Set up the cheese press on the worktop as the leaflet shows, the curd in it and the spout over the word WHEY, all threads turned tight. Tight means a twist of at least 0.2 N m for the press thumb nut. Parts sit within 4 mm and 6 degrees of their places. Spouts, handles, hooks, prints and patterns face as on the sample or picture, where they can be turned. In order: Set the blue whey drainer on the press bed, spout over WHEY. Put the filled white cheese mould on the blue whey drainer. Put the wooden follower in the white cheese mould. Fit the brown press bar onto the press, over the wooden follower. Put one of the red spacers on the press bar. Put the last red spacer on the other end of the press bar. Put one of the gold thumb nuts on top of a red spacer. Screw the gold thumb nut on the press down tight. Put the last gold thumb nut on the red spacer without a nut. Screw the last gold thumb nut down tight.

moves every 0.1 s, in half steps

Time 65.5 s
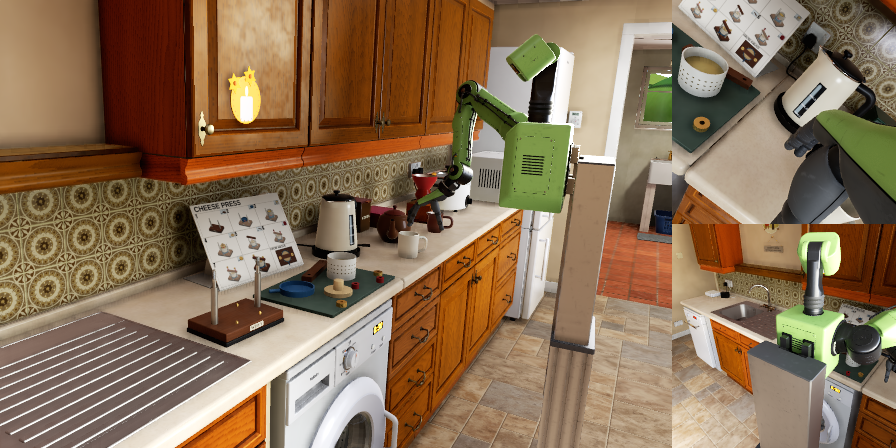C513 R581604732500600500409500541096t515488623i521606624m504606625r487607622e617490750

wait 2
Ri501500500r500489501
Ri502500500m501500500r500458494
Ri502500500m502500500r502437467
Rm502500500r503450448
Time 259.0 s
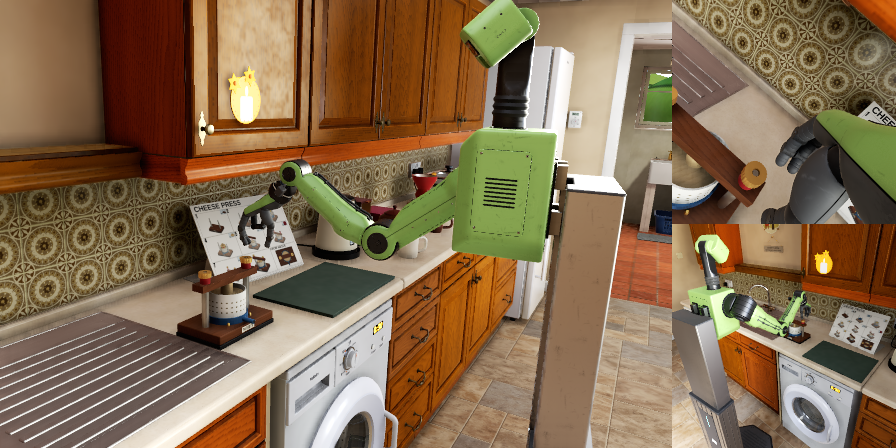C513 R448593609500600501407500536047t516516624i524577625m507578625r490540566e530581581

hold
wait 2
R500500500
R499500502500500500500
hold
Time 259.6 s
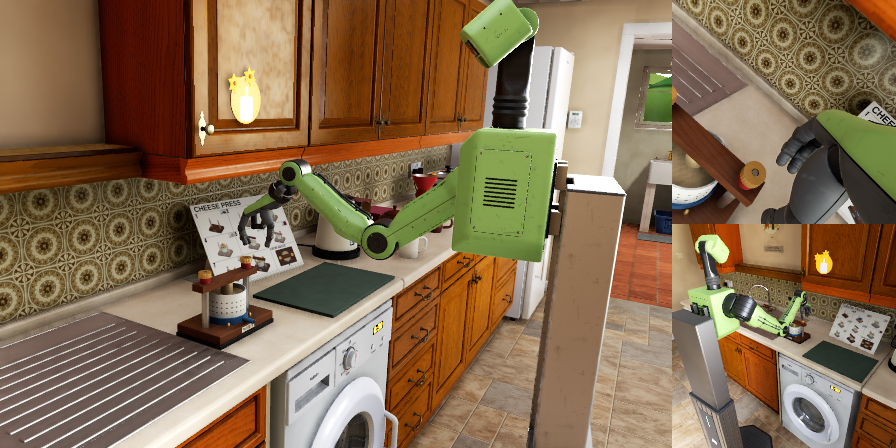C513 R448593610500600501407500536047t516516624i523578625m507578625r490540566e530581581

R501500503
hold
hold
R500500500
R491504495
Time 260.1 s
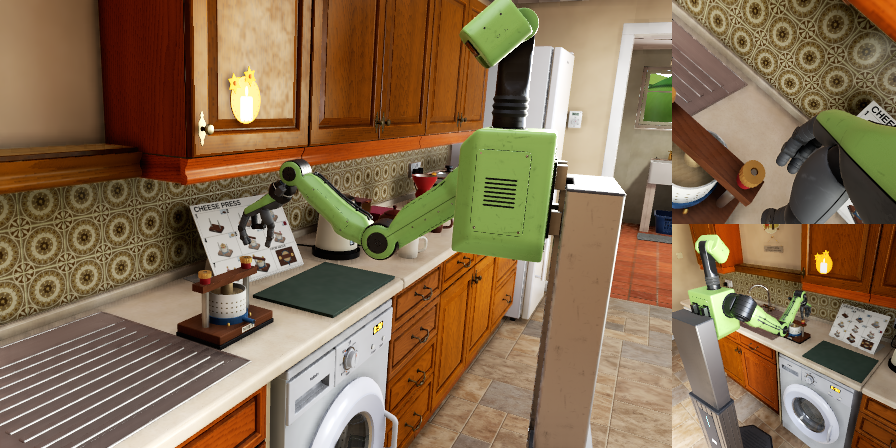C513 R448593610500600501407500536047t516516624i523578625m507578625r490540566e530581581

R479512488500496500500
R471518481498494499500
R468518477497494501500
R476512483499494502500
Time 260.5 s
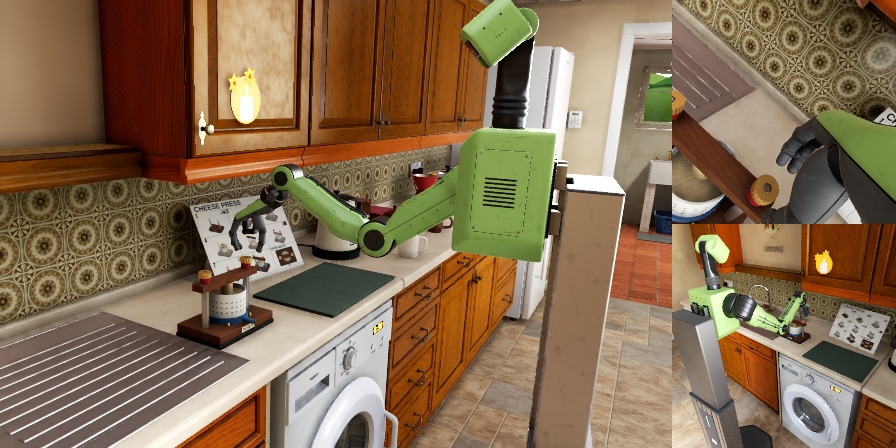C513 R442597606500600500405500532047t516516624i523578625m507578625r490540566e528579579

R490506492
hold
hold
R500512500
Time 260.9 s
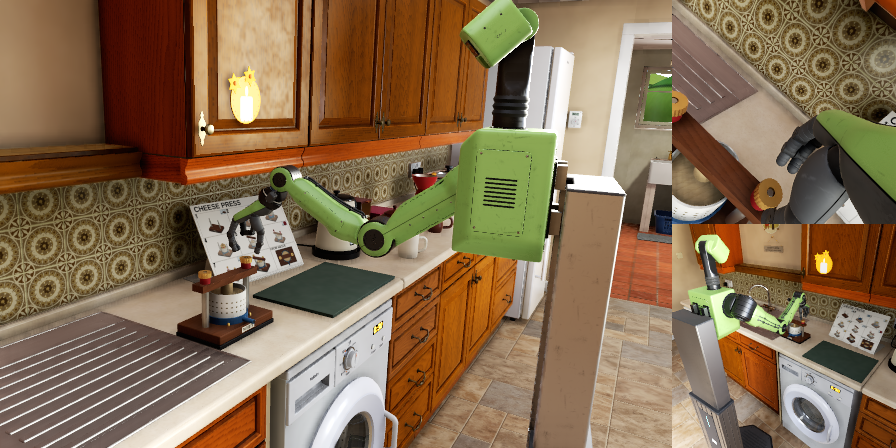C513 R441597606500600500405500531047t516516624i523578625m507578625r490540566e528579579

R498524499
R500532500
R500530500
R502520501
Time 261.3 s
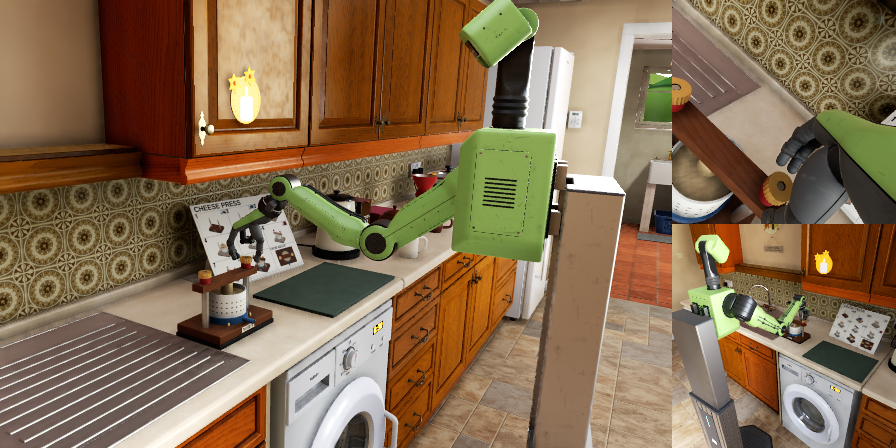C513 R441603606500600500405500531047t516516624i523578625m507578625r490540566e529581578

R500506500500500500500
hold
hold
R496498500
R489496500
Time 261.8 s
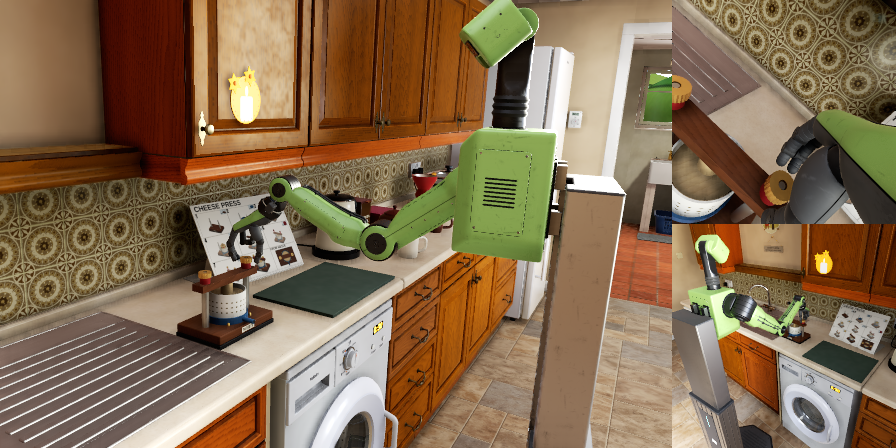C513 R441604606500600500405500531047t516516624i523578625m507578625r490540566e529581578

R477496487500496500500
R464498476500490500500
R458500482
R456500499
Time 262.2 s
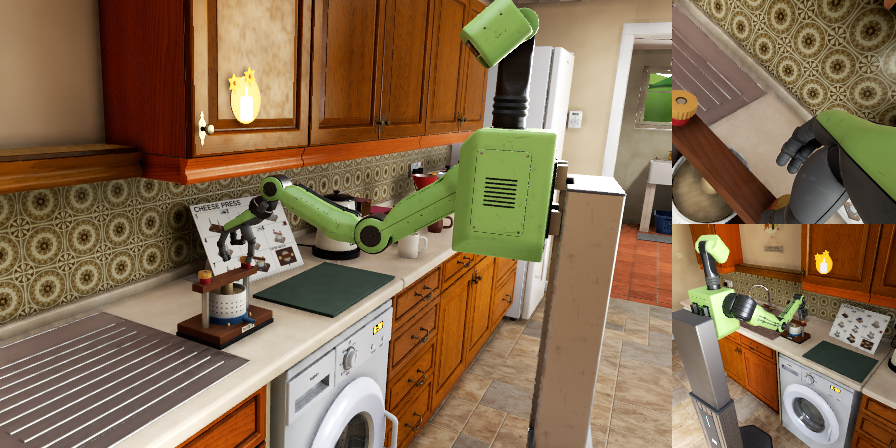C513 R434603603500600500404500527049t516514624i523578625m507578625r490540566e525575577

R461500518500502500500t499501500
R470500534500506500500t498503500
R490500545499510502500
R507500550501512503500t494503500
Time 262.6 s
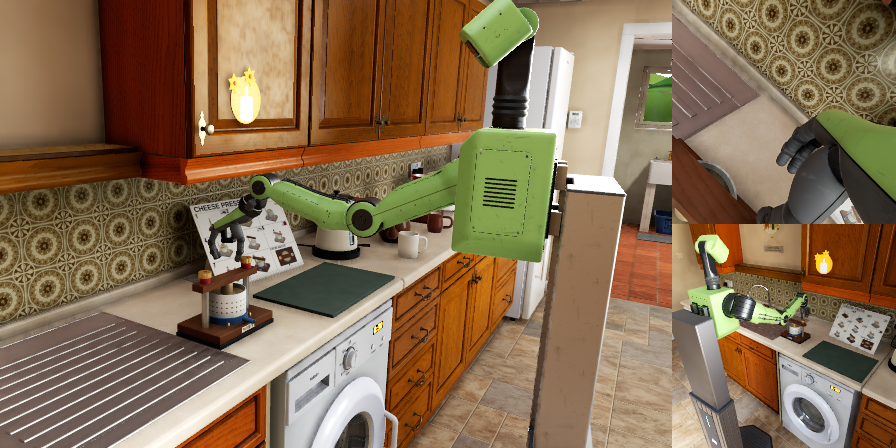C513 R428603608500600500405500531046t520517624i523578625m507578625r490540566e520567581

R529502538500510500500t492500500
R543502522500508500500
R545502499500502500500t496496500
R539500480t499495500
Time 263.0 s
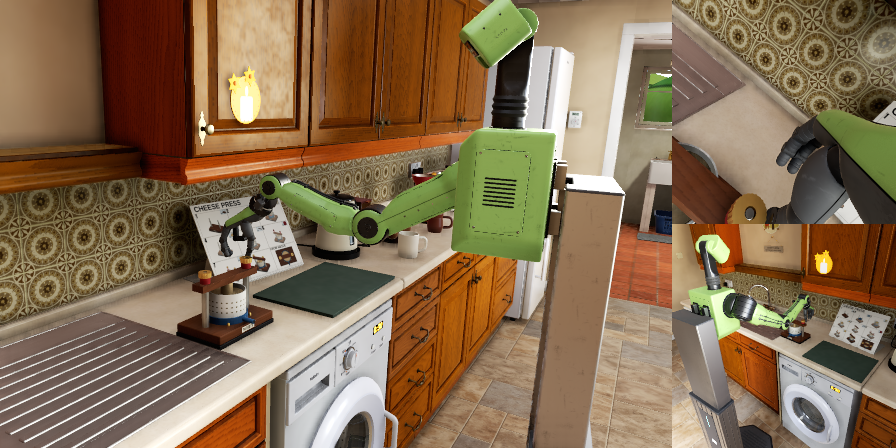C513 R435603614500600500407500536045t512518624i523578625m507578625r490540566e525573583

R523500466500494500500t502498500
R511500459500490500500t503498500
R491500460501488498500t504500500
R476500466501488498500
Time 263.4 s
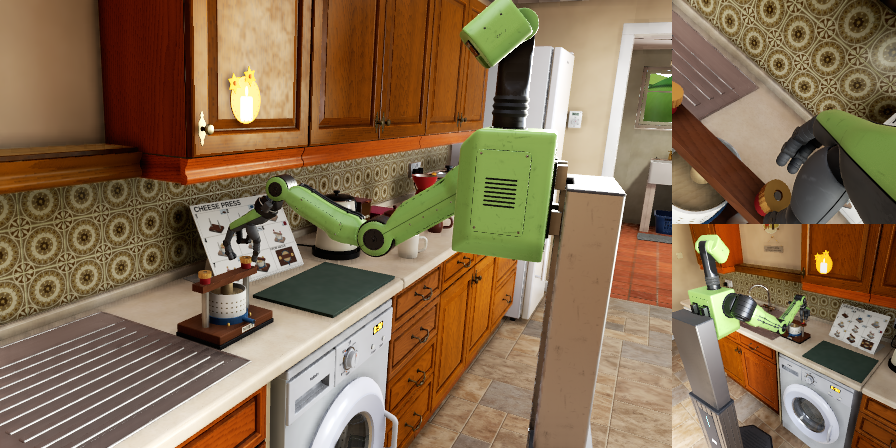C513 R438603606500600500405500530049t513514624i523578625m507578625r490540566e527578578

R463500480500492500500t503502500
R457500495
R456500516500502500500t501505500
R460500532500506500500t499506500
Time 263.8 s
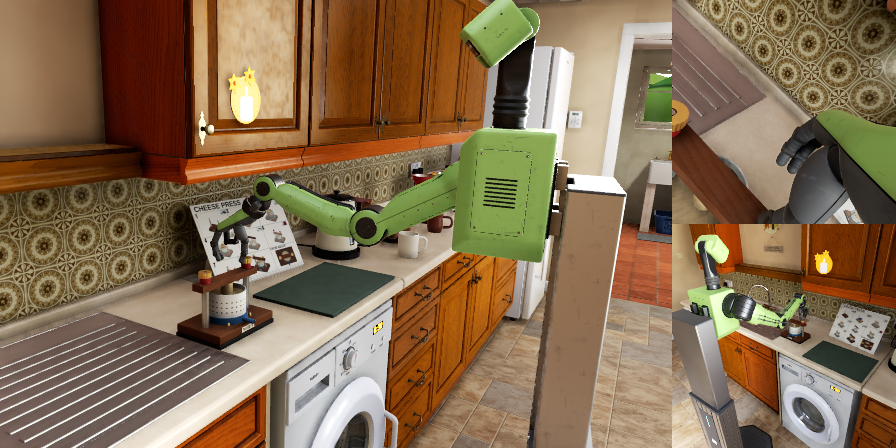C513 R430603604500600500404500527049t518514624i523578625m507578625r490540566e521570579

R482500549500510500500
R505500555499514502500t498502500
R532500546499514502500t498499500
R550498525500510500500t499498500
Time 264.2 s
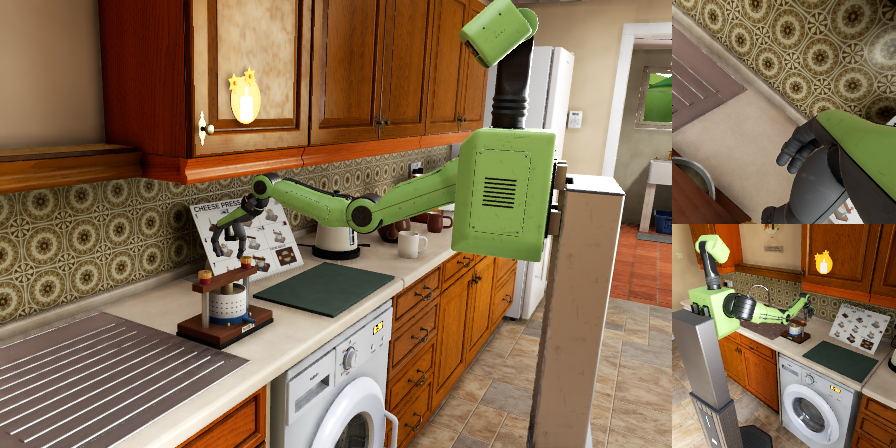C513 R430603614500600500407500535045t516517624i523578625m507578625r490540566e521567584

R558500500
R551500478500498500500
R533502457500492500500
R515500448500488500500
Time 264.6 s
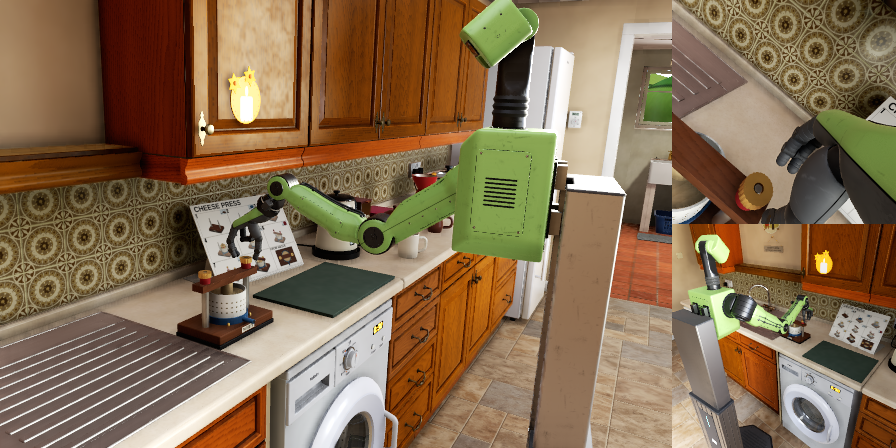C513 R440603611500600500406500535047t515516624i523578625m507578625r490540566e528579581

R505500463500490500500
R501500485
hold
hold
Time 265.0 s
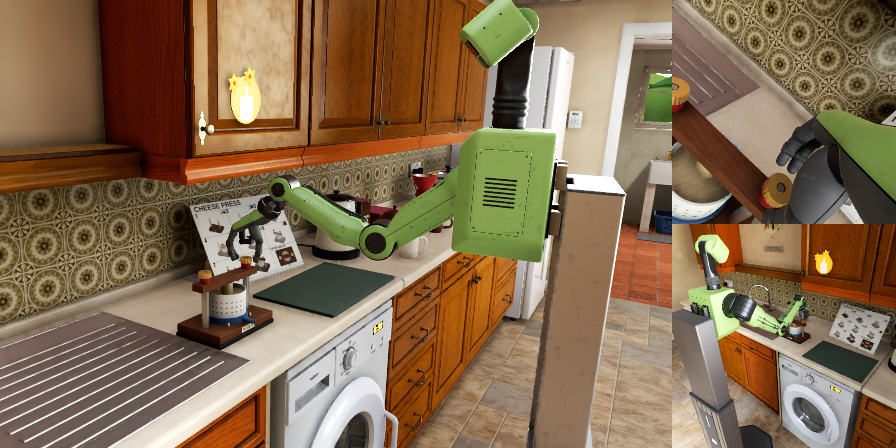C513 R440603606500600500405500531047t515516624i523578625m507578625r490540566e529580578

R498500499
R492500497
R478500485500494500500
R465500474500490500500
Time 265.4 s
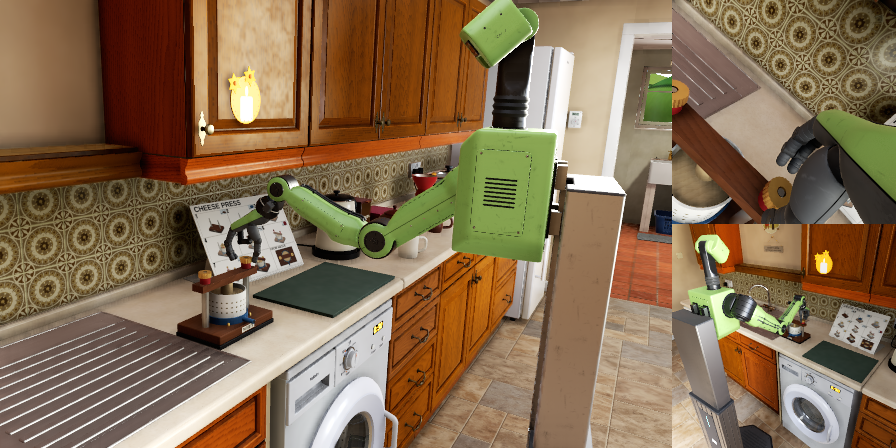C513 R438603605500600500405500530047t515516624i523578625m507578625r490540566e528579578

R458500482
R458500499
R461500518500502500500
R470500534500506500500t498503500
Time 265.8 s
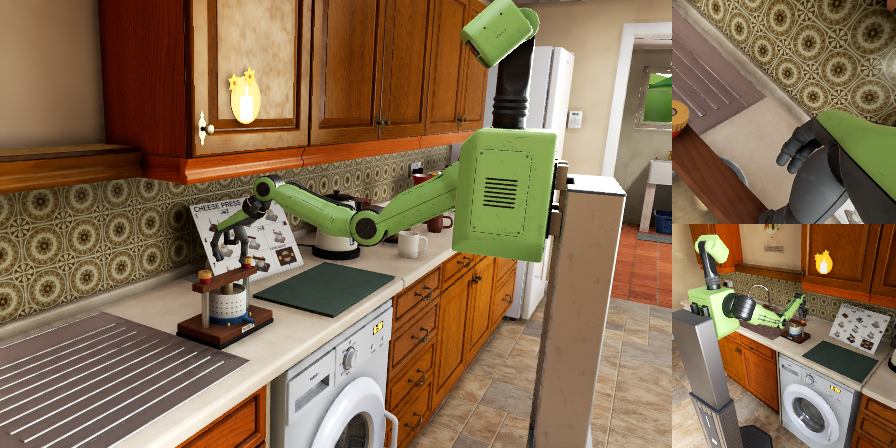C513 R430603604500600500404500527049t517514624i523578625m507578625r490540566e522570579

R488500545500510500500t497503500
R507500550500512500500t494503500
R530502541500510500500
R544502525500508500500t495498500
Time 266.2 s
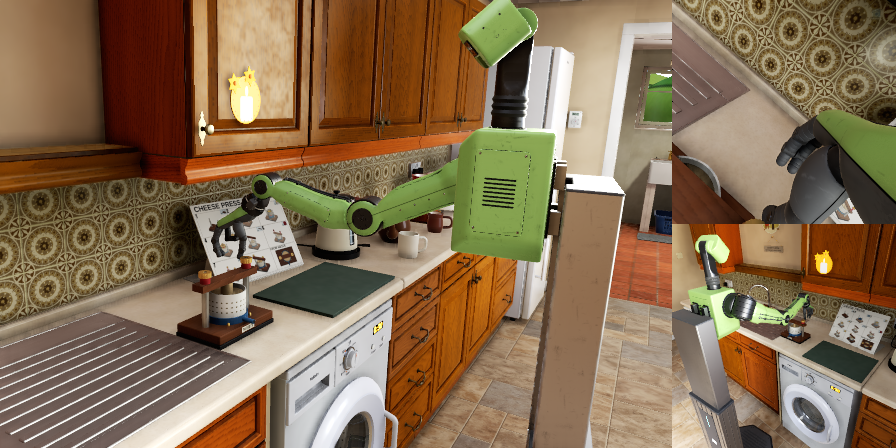C513 R429603612500600500406500534044t516519624i523578625m507578625r490540566e522568583

R552502504t497497500
R550500486t500497500
R534500466500494500500t502498500
R515500452500488500500
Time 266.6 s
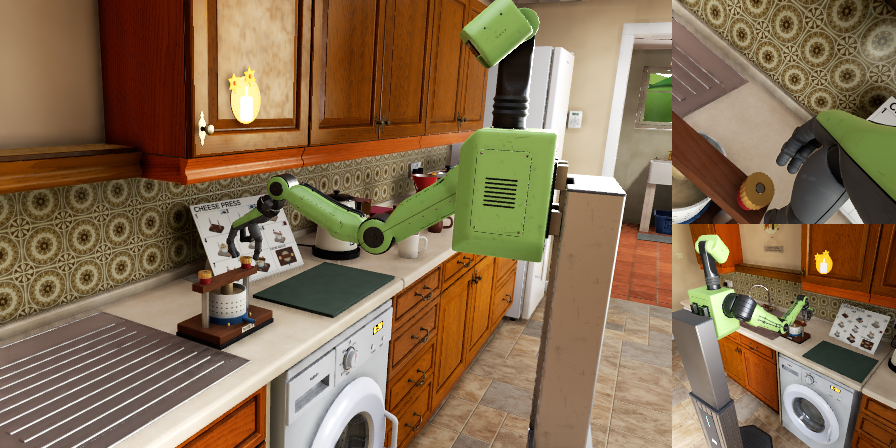C513 R440603611500600500406500535047t513516624i523578625m507578625r490540566e528578581

R504500465
R501500485
hold
hold
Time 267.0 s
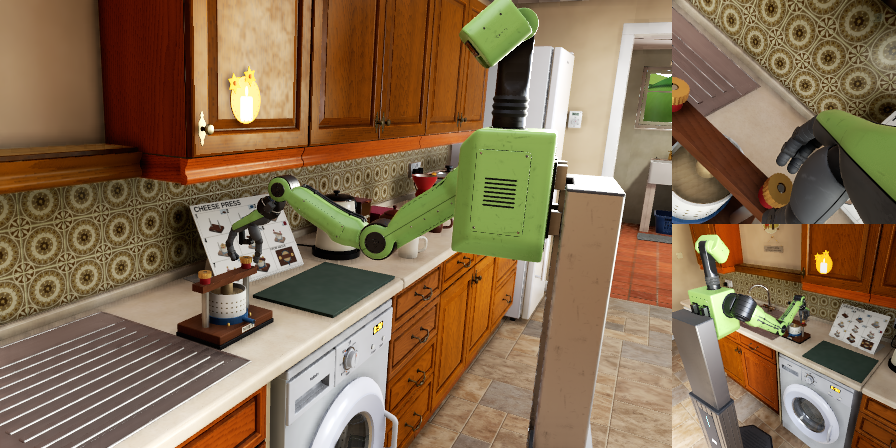C513 R440603606500600500405500531047t515516624i523578625m507578625r490540566e529580578

R501500498508488496500t501501500
R502502494517474495500t501507499i500497500m500497500r500500499
R503504492520468497500t500502500i500498500m500498500r500499500
R504504495520470497500t500508499i500496500m500496500r500500499
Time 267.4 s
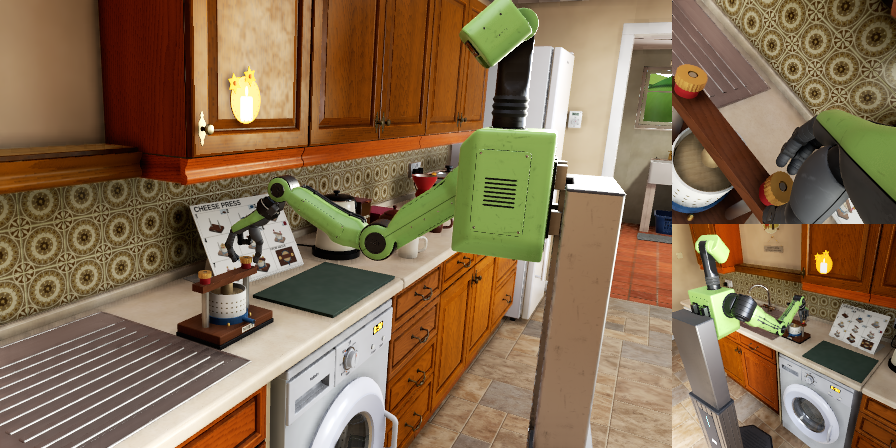C513 R441604606502600509402500517041t515520624i523576625m507576625r490540566e529581577

R503502497520470499500t500498500i500499500m500500501r500500501
R503502497522470499500m500501500
R504502495522470499500i500501500
R502502494521474501500
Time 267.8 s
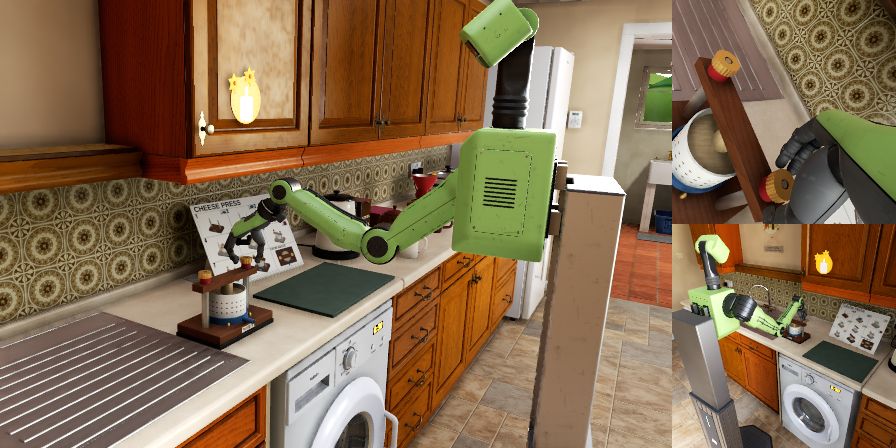C513 R441604606499597525400500496042t515518624i523575625m507576625r490540566e530583576

R501502496515484501500
R501500498
R500500500500500500500
Rt500504500i500497500m500496500
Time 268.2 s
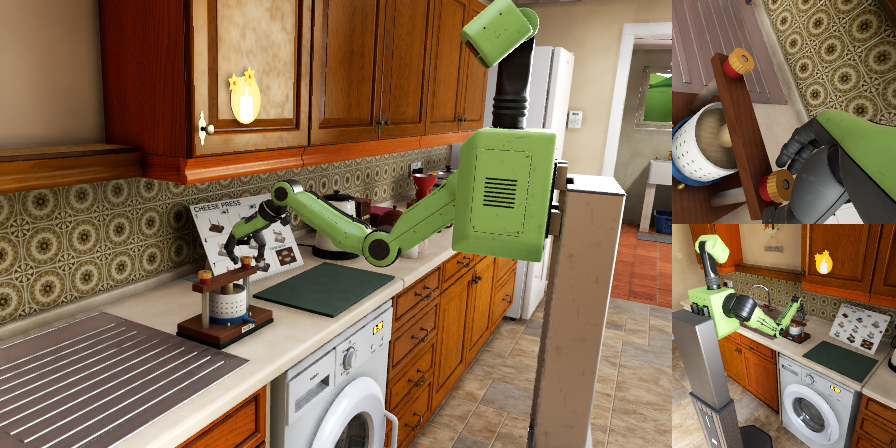C513 R441604605497595530401500489043t515518624i523575625m507576625r490540566e531584575

R500500500500500500500t500505500i500496500
Ri500496500m500496500
Rt500504500i500496500m500496500
Ri500496500m500496500
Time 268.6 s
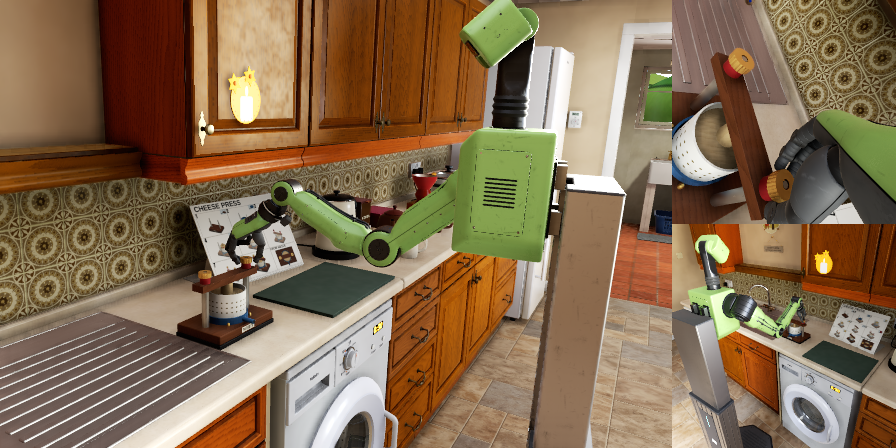C513 R441604605497595531401500488032t515523624i523570625m507570625r490540566e531584575

Rt500503500i500496500m500496500
Rt500503500i500496500m500501500
Rt500503500i500501500m500501500
Rt500503500
Rt500504500
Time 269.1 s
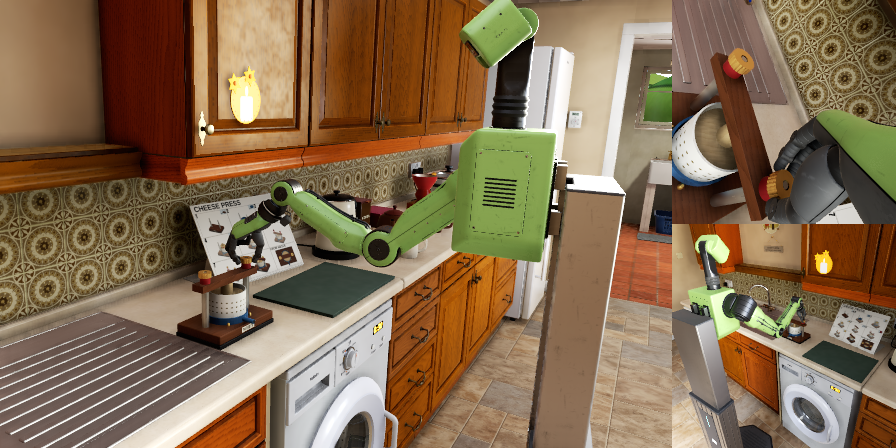C513 R441604605497595531401500488028t515527624i524569625m507570625r490540566e531584575

Rt500499500
Rt501510497i499493499m499494498r500500498
Rt502523493i499487497m499488496r500500497
Rt503531487i498483495m499484494r500500497
R500500500498502499500r500500497
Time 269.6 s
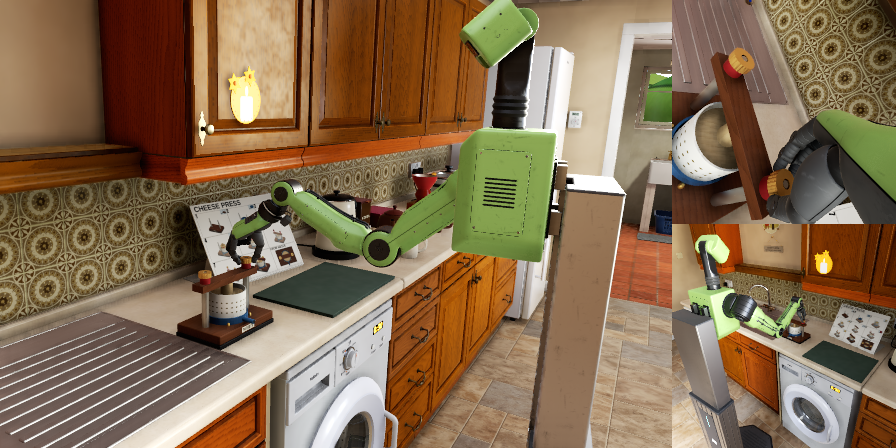C513 R442604605497595530401500489023t516530623i524567625m506568625r490540563e531584575

R497498501492512499500t503531487i498484495m500485494r500500497
R497498503484522498500t503530488r500500497
R497498503479528499500r500500497
R499498504478530501500r500501497
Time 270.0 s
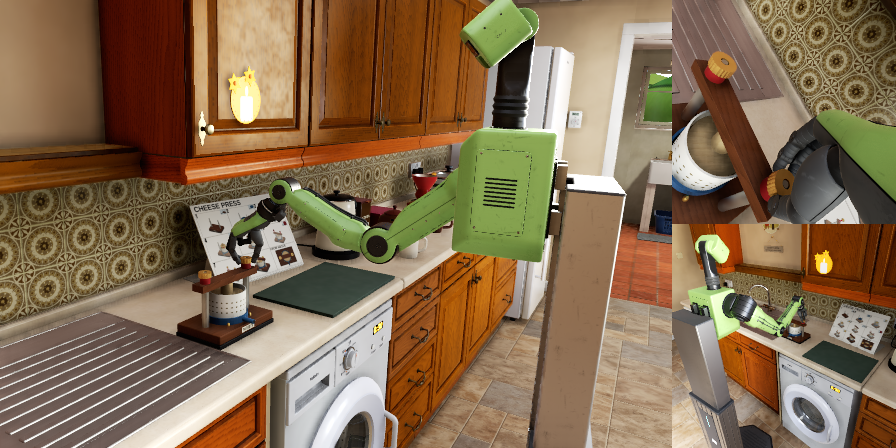C513 R441604605501598519400500504023t514529624i524567625m506568624r490540560e530582576

R499498504478530502500
R499498504480530503500t505531487r500501498
R500498504480530503500
R500498504480530503500
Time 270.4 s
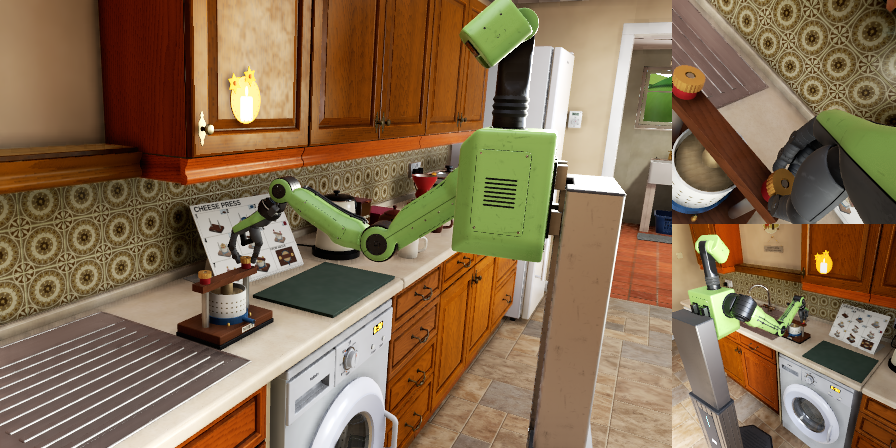C513 R441604606501600503403500526023t514530624i524567625m507568624r490542557e529581578

R500498504481530506500m499486495r500501499
R501498503480530508500
R501500503480530508500
R501500503481530510500
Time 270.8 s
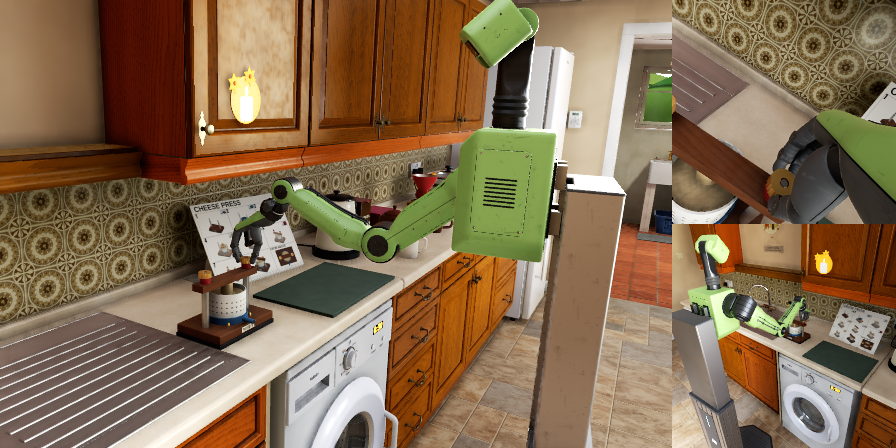C513 R441604606495599490411500546022t514530624i524566625m506567624r490543556e530582578

R503500503481530510500
R503500503481530512500
R503500503481530512500
R503500503483528513500
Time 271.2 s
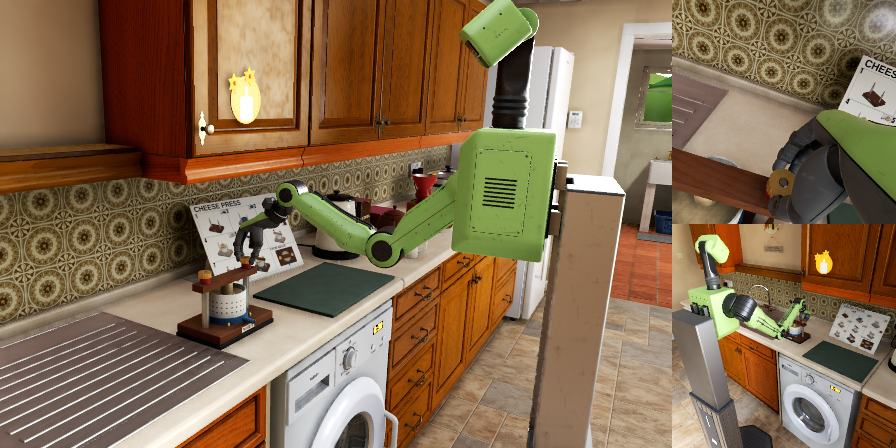C513 R441604606483596479423500564022t513530624i524566625m506567624r490543556e533585578

R503500503488518508500
R502500501t507531487i497484495m500487496r500501499
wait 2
Rt504517495i498492497m500493498
Rt499500500i500500499m499500500r500499501
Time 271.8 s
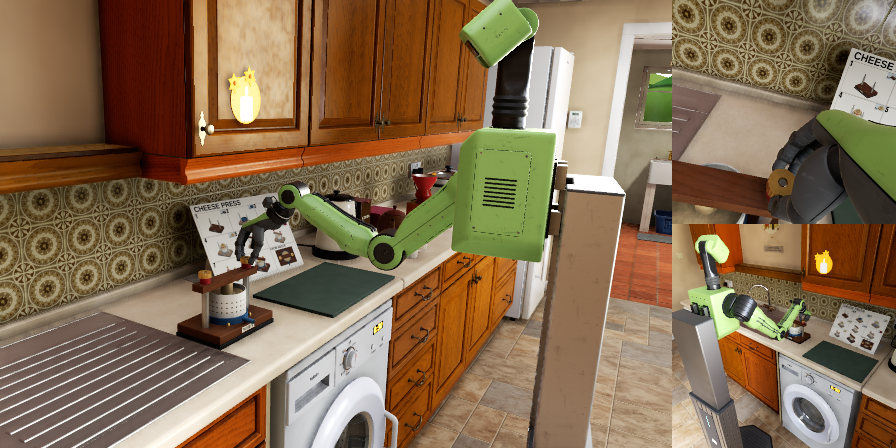C513 R441604606480595477427500568023t514529624i524566625m506568624r490544555e535586578

Rt500499500i500501500m500501500
Rt500498500i500502500m500502500
Rt500497500i500503500m500503500
Rt500491500i500508500m500508501r500499502
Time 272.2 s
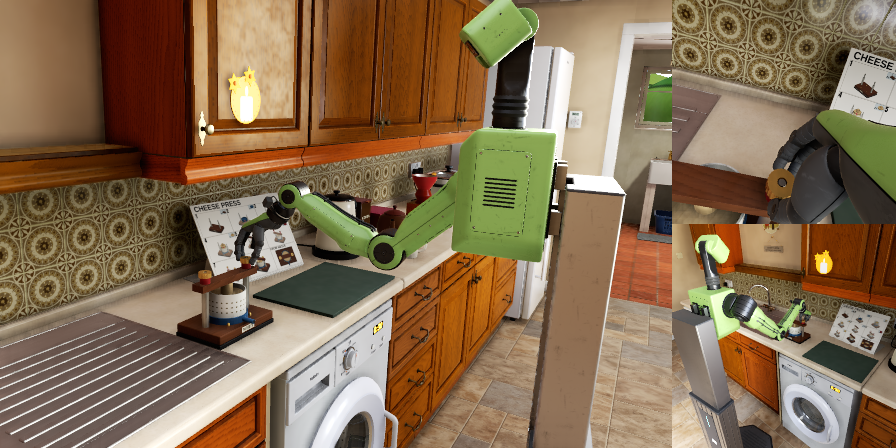C513 R442604606480595477427501568029t513526624i525569625m506570624r490543556e535586578

Rt501491500i499507500r500499505
Ri499504500m500503501r500498506
Rt501498500r500499506
Rr500499504
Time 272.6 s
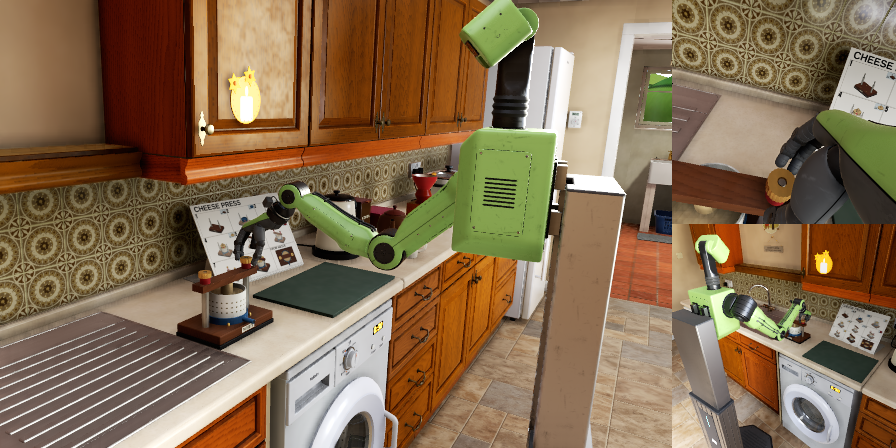C513 R442604606480595477427501568043t514518624i524576625m506576625r490540563e535586578

Rr500500503
hold
hold
R498500499508488495500
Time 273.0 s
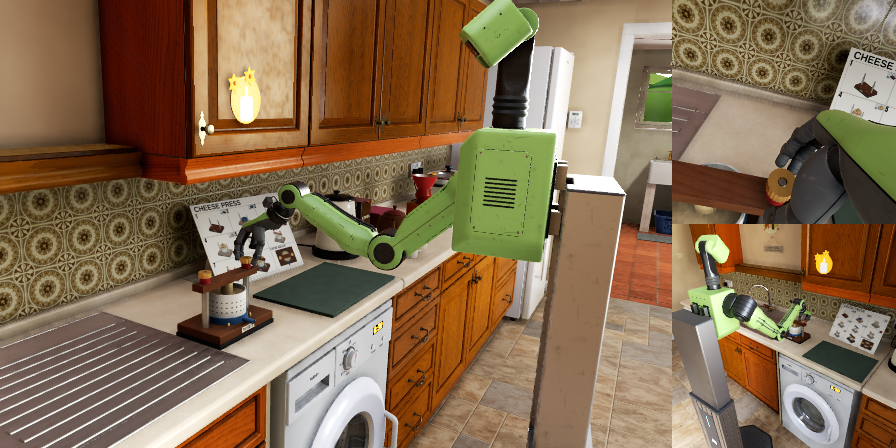C513 R442604606480595477426501567043t514518624i524576625m506576625r490540566e535586578

R496498499515476488500
R497498497517472487500
R497500497517472487500
R497500497519470490500
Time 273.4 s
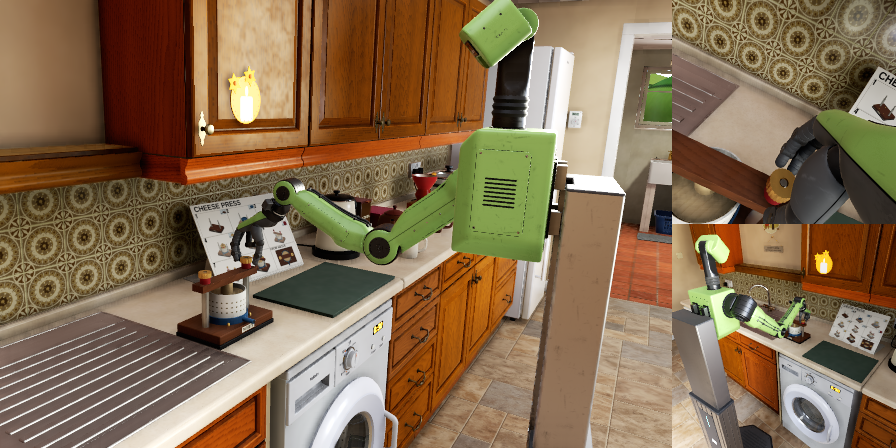C513 R441604606493599487414501551043t514518624i524576625m506576625r490540566e532583579

R497498497519470490500
R499498497520470492500
R499498497519470494500
R500502496519470494500
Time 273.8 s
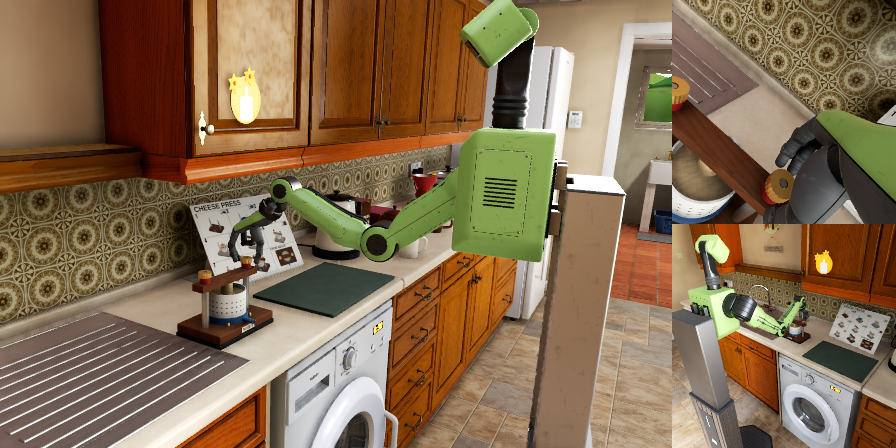C513 R441604606500600500405500531043t514518624i524576625m506576625r490540566e530581578

R500500496519470494500
R500500496519470494500
R500500496520470497500
R500500496522470499500
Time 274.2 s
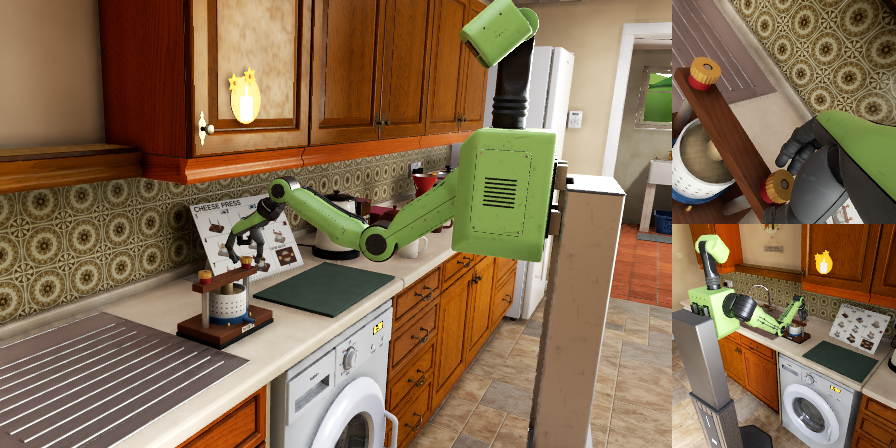C513 R441604606502599515400500509043t514518624i524576625m506576625r490540566e529581577

R501502496522470499500
R501502496521472501500
R501500496521474501500
R501500496513482500500
